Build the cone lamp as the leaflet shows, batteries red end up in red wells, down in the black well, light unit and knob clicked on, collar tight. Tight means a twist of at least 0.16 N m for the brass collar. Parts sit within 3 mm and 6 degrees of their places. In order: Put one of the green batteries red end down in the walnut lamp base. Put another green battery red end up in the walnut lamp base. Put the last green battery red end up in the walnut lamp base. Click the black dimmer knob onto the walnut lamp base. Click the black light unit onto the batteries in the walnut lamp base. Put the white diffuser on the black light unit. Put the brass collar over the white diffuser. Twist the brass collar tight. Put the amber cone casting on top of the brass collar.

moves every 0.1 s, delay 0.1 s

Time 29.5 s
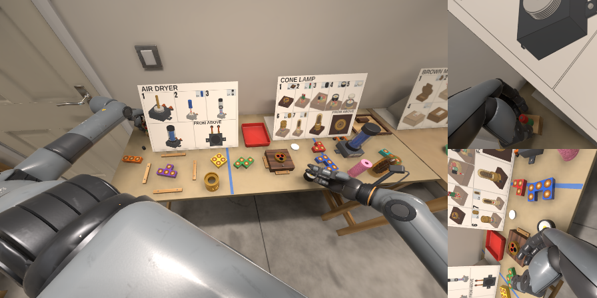C552 R578614317412500548528582550030t517524624i526570625m506570625r487540567e611586190 L400633392500600500476500403024t517473623i525433624m506432625r487460566e388577280 E528552

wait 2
L500500500t500496500i500504500m500506499
L500500501
hold
Lt500497500i500504500m500504500
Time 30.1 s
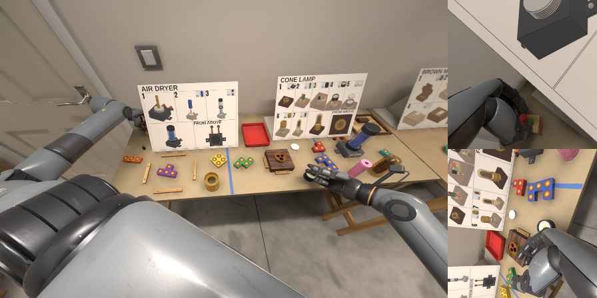C552 R578614317412500548528582550030t517524624i526570625m506570625r487540567e611586190 L400633392500600500476500403017t517470623i525436624m506437624r487460566e388577281 E528552

Lt500497500i500504500m500504500
Lt500497500
Lt500497500i500504500m500504500
Lt500497500i500504500m500504500
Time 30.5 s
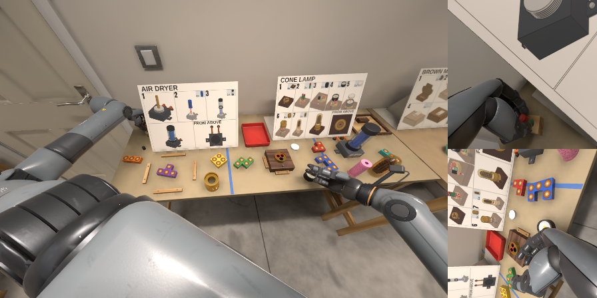C552 R578614317412500548528582550030t517524624i526570625m506570625r487540567e611586190 L400633392500600500476500403010t517467623i525440624m506441624r487460566e388577280 E528552

Lt500496500i500504500m500504500
Lt500499500i500500499m500499500
Lt500493498i500502499m500502499r500500499
Lt501488496i500505498m500504497r500500497
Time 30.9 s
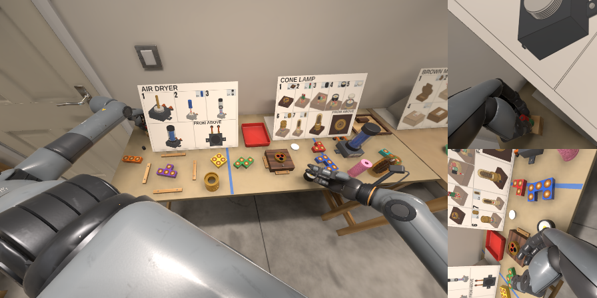C552 R578614317412500548528582550030t517524624i526570625m506570625r487540567e611586190 L400633392500600500476500403008t517467624i525441624m506443625r487460566e388577280 E528552

Lt501485495i499507498m500507497
Lr500500497
R499500500 L501499500i499508498m500507497r500500497
R494499503 L501494500
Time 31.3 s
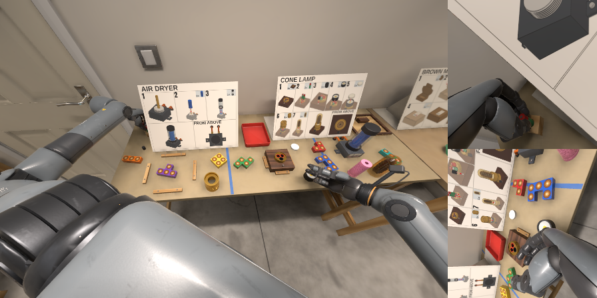C552 R578614317413500548528582550030t517524624i526570625m506570625r487540567e611586190 L400633392500600500476500403005t517464623i525442624m506444624r487460563e388577280 E528552

R488499507 L500488500r500500497
R484499509 L499478500r500500497
R483500509 L498471498499500500500
R486501508 L490470491493502499500r500499498
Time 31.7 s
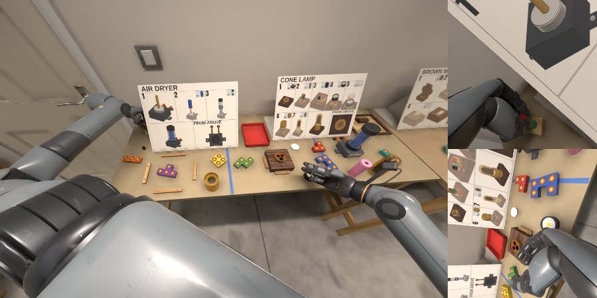C552 R573613320412500548528582550030t517524624i526570625m506570625r487540567e611588193 L400627392500600500476500403004t517464623i524442625m506444624r487460559e387574280 E528552

R490501505 L483473482486503497500
R494500502 L481476475483502496500
L485477470482500496500r500499499
R500500500 L494478466482497495500
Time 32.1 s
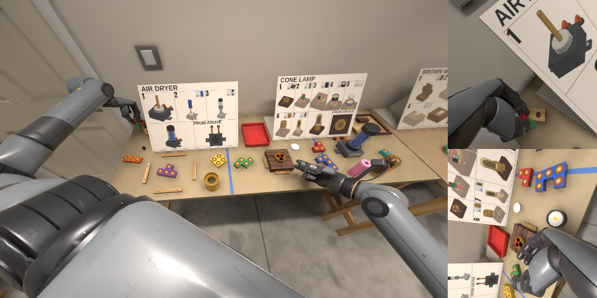C552 R569614322412500548528582550030t517524624i526570625m506570625r487540567e611590195 L393616383503598481473482405004t517464623i524442625m506444624r487459558e385566281 E528552

L505479463483493494500
L520483464485491493500r500499499e495493485
L532487467487489493500
L540491472489489493500
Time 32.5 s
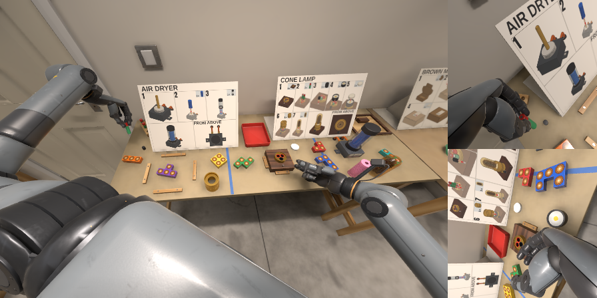C552 R569614322412500548528582550030t517524624i526570625m506570625r487540567e611590195 L398607368515591461481464409004t517464623i524442625m506444624r486458557e383564275 E528552

L545495477491490492500
L548498481492491492500
L550500484492491492500e500502497
L550501487493492492500e500501499
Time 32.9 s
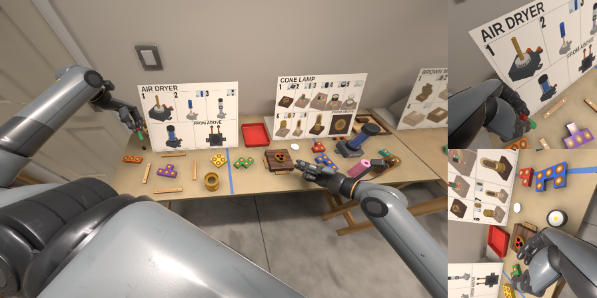C552 R569614322412500548528582550030t517524624i526570625m506570625r487540567e611590195 L418605358531583453490454412004t517464623i524442625m506444624r486457557e382566271 E528552

L551501488494493492500e501503501
L551502489494493491500e502505504
L551503490494494490500e502506505
L550505491494494490500e503507507
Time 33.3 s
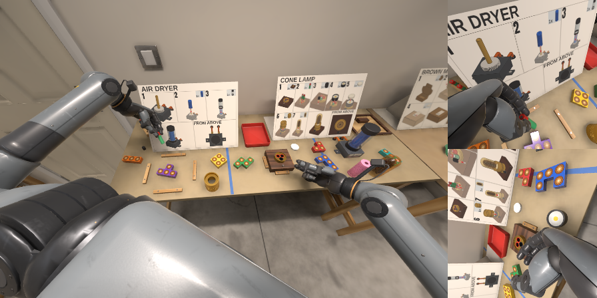C552 R569614322412500548528582550030t517524624i526570625m506570625r487540567e611590195 L441605352545573449493446416004t517464623i524442625m506444624r486457557e383567272 E528552

L550505492494494489500e503507507
L550505492494493488500
L551506492493493487500
L550506492491493487500
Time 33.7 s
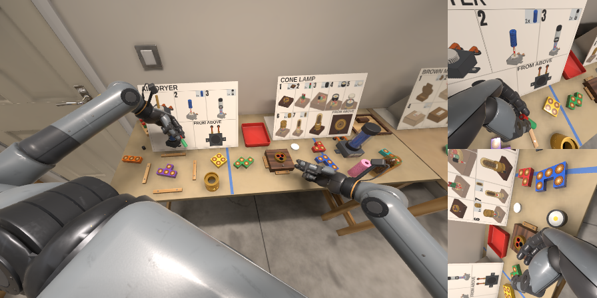C552 R569614322413500548528582550030t517524624i526570625m506570625r487540567e611590195 L463607348561560448491440421004t517464623i524442625m506444624r486457557e384571276 E528552

L550506492490493486500
L549506492490492486500
L549507492490493487500
L550507492489493487500
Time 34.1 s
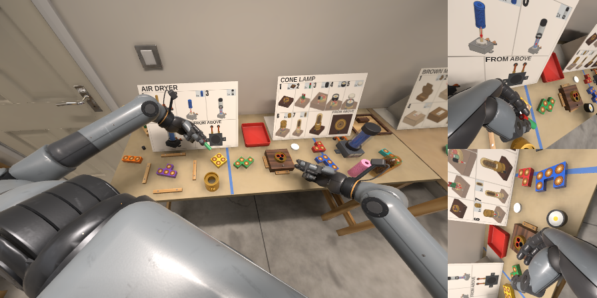C552 R569614322413500548528582550030t517524624i526570625m506570625r487540567e611590195 L485609344576538447486430429004t517464623i524442625m506444624r486457557e388577281 E528552

L551506492488493488500
L551506492489494489500
L551506493490494491500
L552506494491494492500
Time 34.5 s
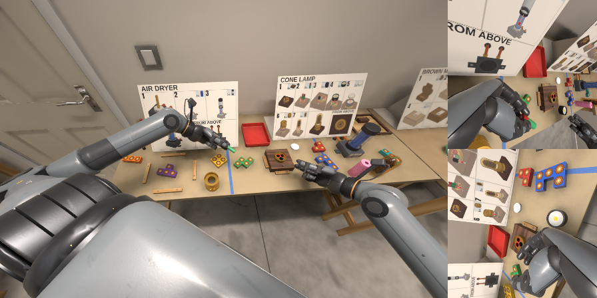C552 R569614322413500548528582550030t517524624i526570625m506570625r487540567e611590195 L507611341585516449479422441004t517464623i524442625m506444624r486457557e395585289 E528552

L552506494493495493500
L552506493495495495500
L552505493497496496500
L550504492498497497500
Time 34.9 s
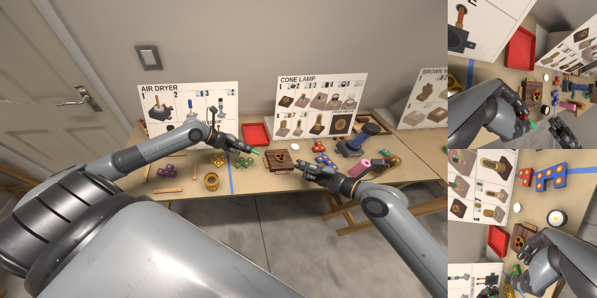C552 R569614322413500548528582550030t517524624i526570625m506570625r487540567e611590195 L530612338589503454476418448004t517464623i524442625m506444624r486457557e407595296 E528552

L544503492499499498500
L535502491500501499500
L526501491500503500500
L518501492500503500500
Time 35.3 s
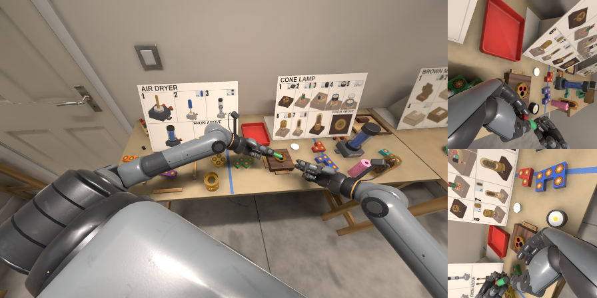C552 R569614322413500548528582550030t517524624i526570625m506570625r487540567e611590195 L547613334589500454473418449004t517464623i524442625m506444624r486457557e418602300 E528552

L511501495501502500500
L505500497
hold
hold
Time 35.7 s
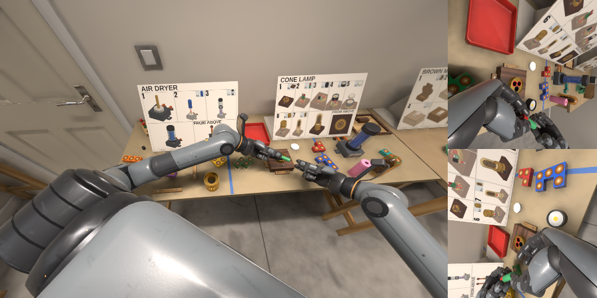C552 R569614322412500548528582550030t517524624i526570625m506570625r487540567e611590195 L551613332587500451472418450004t517464623i524442625m506444624r486457557e421603301 E528552

L500500500
R499499500t500502500i500499500
R494498501500501499500t500501500m500499500
R487497503499503498500
R483497505
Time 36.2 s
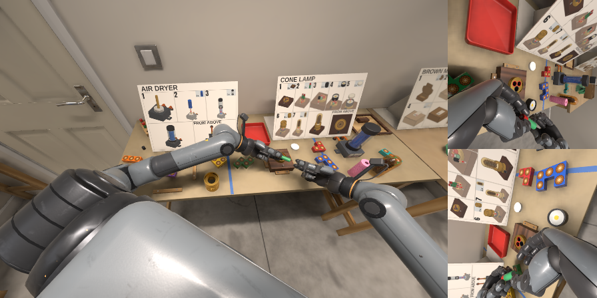C552 R566613323413502550530582549028t517525624i526569625m506569625r487540567e610590195 L551614332587500451472418450004t517464623i524442625m506444624r486457557e421603301 E528552

R483497507
R487500507500501500500
R491500506
R495500503
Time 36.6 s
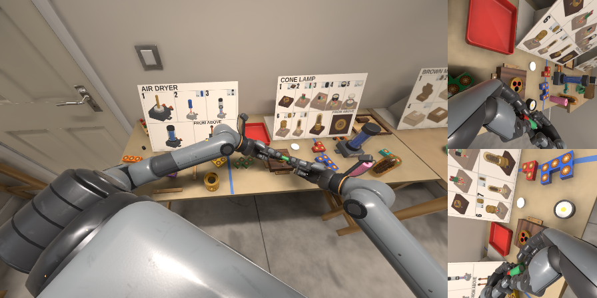C552 R561612325414502551531582549027t517525624i526569625m506569625r487540567e608594198 L551614332587500451472418450004t517464623i524442625m506444624r486457557e421603301 E528552

hold
Lt502487496i499508497
hold
Rt500503500i500497500m500497500
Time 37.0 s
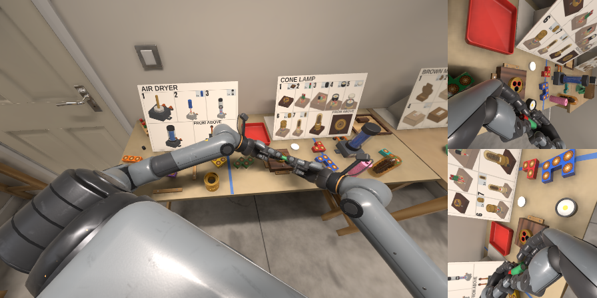C552 R560612326414502551531582549027t517525624i526569625m506569625r487540567e608594199 L551614332587500451472418450004t517464623i524443625m506444624r486457557e421603301 E528552

R501500499t500505500i499495500m500495500
R502500498t500505500i499494500m500495500
Rt500505500i499494500m500495500
Rt500505500i499494500m500495500
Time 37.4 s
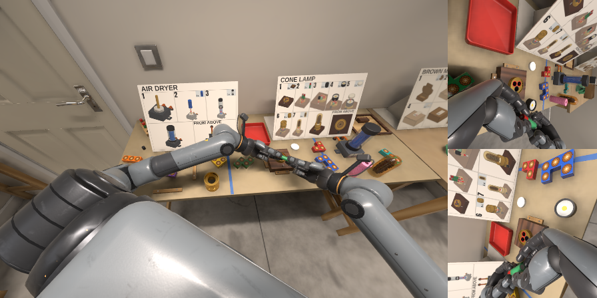C552 R561612325414502551531582549017t517530624i525563625m506564625r487540567e608594198 L551614332587500451472418450004t517464623i524443625m506444624r486457557e421603301 E528552

Rt500505500i499494500m500495500
Rt500505500i499494500m500495500
Rt500505500i499494500m500495500
Rt500501499i500498499m500499499
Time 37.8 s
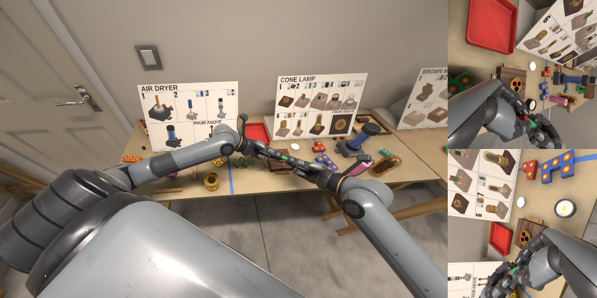C552 R561612325414502551531582548007t517534624i524557626m506559625r487540567e608594198 L551613332587500451472418450004t517464623i524443625m506444624r486457557e421603301 E528552

Rt500507497i500496498m500497498r500500499
Rt501513495i500494497m500495497r500500497
Rt502516495i499492497m500493497
Rr500500497
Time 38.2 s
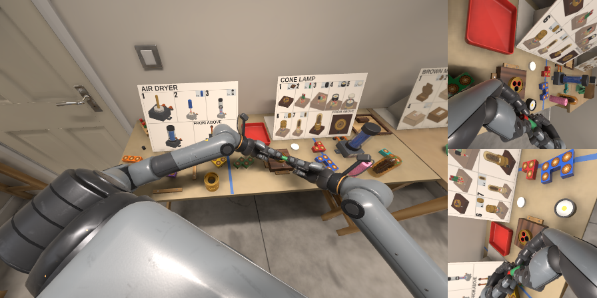C552 R561612325414502551531582548005t517536623i524557625m506558624r487540565e608594198 L551614332587500451472418450004t517464623i524443625m506444624r486457557e421603301 E528552

Rr500500497
Rr500500497
Ri499492497r500500497 Lt501490497i500506498m500504499
Rr500500497 Lt500497499i500502499m500501499
Lt500501500i500499500m500499500
Rm500492496r500501497 Lt500501500i500499500m500499500
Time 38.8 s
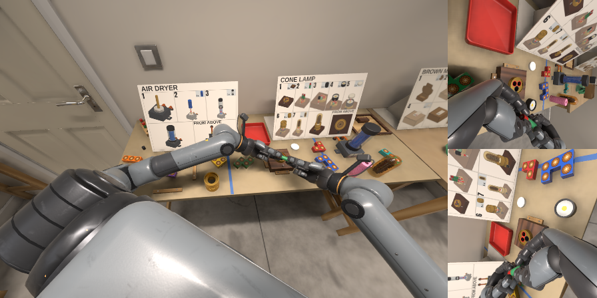C552 R561612325414502551531582549004t517537623i524556625m506559624r487540559e608594198 L551614332587500451472418450007t517466623i525441625m506443624r486457557e421603301 E528552

Lt500502500i500498500m500498500
Lt500502500i500498500m500497500
Rm500493497r500501499 Lt500506500i501494500m500493500r500501502
Lt500510500i501490500m500488500r500501505
Lt500508500r500503506
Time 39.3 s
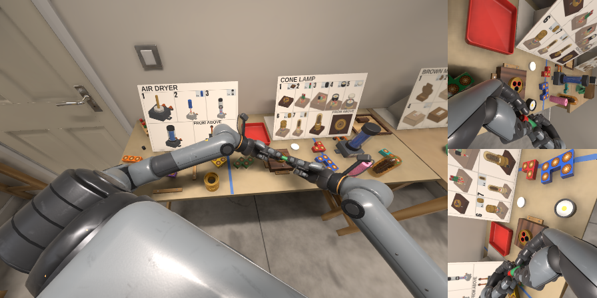C552 R561612325414502551531582549004t517537623i524556625m506558624r487541557e608594198 L551614332587500451472418450015t517470623i525438625m506438624r487458557e421603301 E528552

Lm500494500r500502506
Lr500501505
Lr500500504
hold
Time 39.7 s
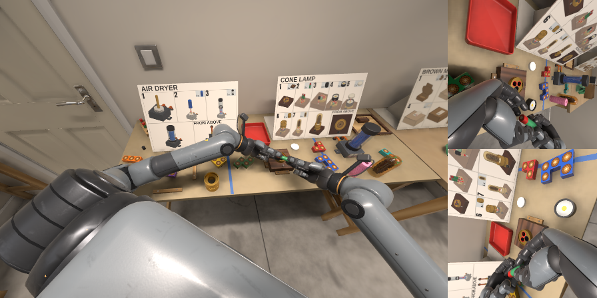C552 R561612325414502551531582548004t517537623i524556625m506558624r487542557e608594198 L551614332587500451472418450029t517476623i526430625m506430624r487460565e421603301 E528552

L499500500
L497499501
L490498505500499500500
L481496510501497501500
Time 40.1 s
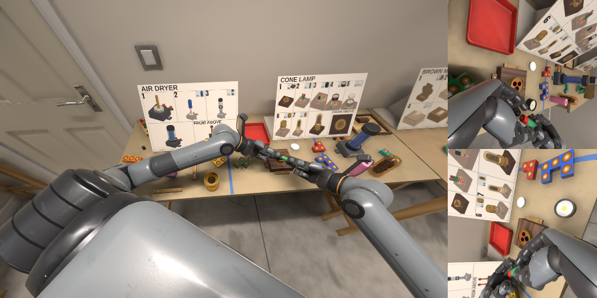C552 R561612325414502551531582549004t517537623i524556625m506558624r487542557e608594198 L550613332588500452472418450030t517476623i526430625m506430624r487460566e419602301 E528552

L471489515503496503500
L463482519506497504500
L460477521507498505500
L460474522508499506500
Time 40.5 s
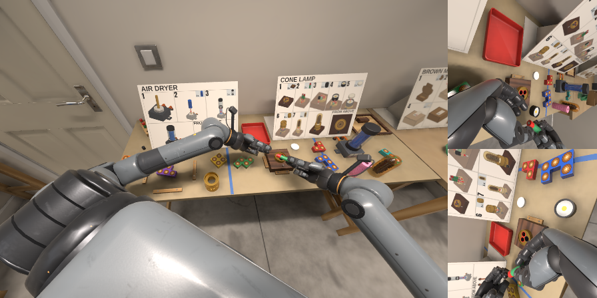C552 R561612325414502551531582549004t517537623i524556625m506558624r487542557e609594198 L537608339590507456479420443030t517476623i526430625m506430624r487460566e409594300 E528552

L460471522508500507500
L460471522508501506500
L459471522509501506500
L459472523509501506500
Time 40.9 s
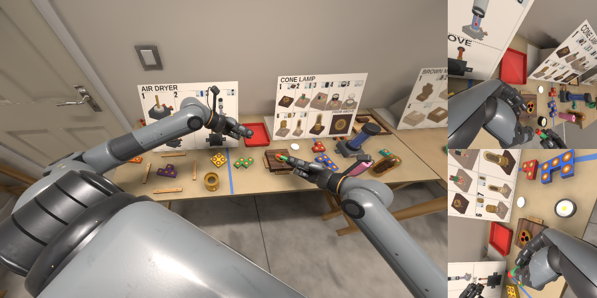C552 R561612325414502551531582549004t517537623i524556625m506558624r487542557e608594198 L519597349589520458486426434030t517476623i526430625m506430624r487460566e399582299 E528552

L459473523508501506500
L458474522508501506500
L457474522508501506500
R500500500500500499500 L457475522509500506500
